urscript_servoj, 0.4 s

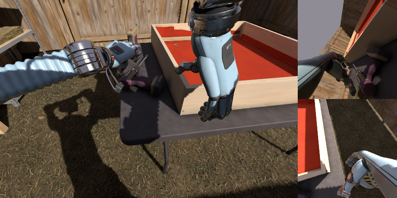R joints 140 77 -90 125 117 -98 -145, 469 -159 206, 61 32 -73, -49 -57 -66, 100, tips 17 31 126, 25 148 127, 7 148 127, -11 148 122, -27 151 107. L joints 89 58 -59 111 31 -56 35, 717 18 146, 46 20 -86, -72 65 -24, 90, tips 16 -37 127, 25 -143 128, 7 -144 127, -12 -144 122, -27 -147 106. Torso joints 159. Camera 227 -11 414, 72 -10 -68, -13 -99 0
servoj([2.4427, 1.3417, -1.5718, 2.1730, 2.0492, -1.7133, -2.5339]) # right
rq_move(19) # right
set_thumb([0.017, 0.031, 0.126]) # right
set_index([0.025, 0.148, 0.127]) # right
set_middle([0.007, 0.148, 0.127]) # right
set_ring([-0.011, 0.148, 0.122]) # right
set_little([-0.027, 0.151, 0.107]) # right
servoj([1.5554, 1.0087, -1.0275, 1.9286, 0.5478, -0.9818, 0.6098]) # left
rq_move(43) # left
set_thumb([0.016, -0.037, 0.127]) # left
set_index([0.025, -0.143, 0.128]) # left
set_middle([0.007, -0.144, 0.127]) # left
set_ring([-0.012, -0.144, 0.122]) # left
set_little([-0.027, -0.147, 0.106]) # left
set_torso([0.159])

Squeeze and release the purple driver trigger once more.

servoj([2.4414, 1.3415, -1.5732, 2.1746, 2.0475, -1.7128, -2.5317]) # right
rq_move(18) # right
set_ring([-0.011, 0.149, 0.122]) # right
set_little([-0.028, 0.151, 0.107]) # right
servoj([1.5051, 1.3397, -0.9642, 2.0241, 0.8806, -0.6195, 0.4759]) # left
set_ring([-0.011, -0.143, 0.122]) # left
set_little([-0.028, -0.146, 0.107]) # left
